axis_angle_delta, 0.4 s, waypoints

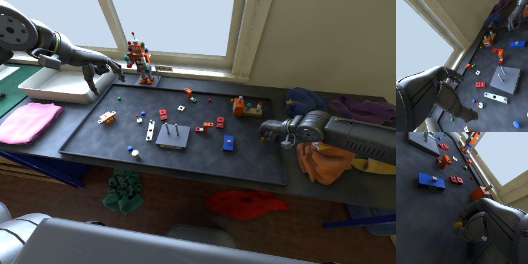R 536 -206 42, 0 0 -100, 77 64 0, 9, tips 13 28 105, 20 50 105, 5 49 105, -8 34 50, -18 34 45. L 497 321 280, 1 0 -100, -87 50 -1, 69, tips 13 2 104, 20 -80 105, 5 -80 105, -9 -34 55, -18 -33 50. Base. Camera 168 10 549, 58 9 -81, 14 -99 0

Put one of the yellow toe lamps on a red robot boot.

right position: 4.3 12.9 1.8; rotation: 0.00 0.00 1.00 35.4; gripper: 0.0; thumb: 0.0 1.1 -0.4; index: -0.1 -0.6 -0.2; middle: 0.0 -0.5 -0.2; ring: 0.0 0.1 -0.2; little: 0.0 0.1 -0.2
left position: 0.0 0.1 -0.1; gripper: 6.9; thumb: -0.1 -0.1 0.0; index: 0.0 0.0 0.0; middle: 0.0 0.0 0.0; ring: 0.0 0.0 0.0; little: 0.0 0.0 0.0
base: 0.0 0.0 0.0
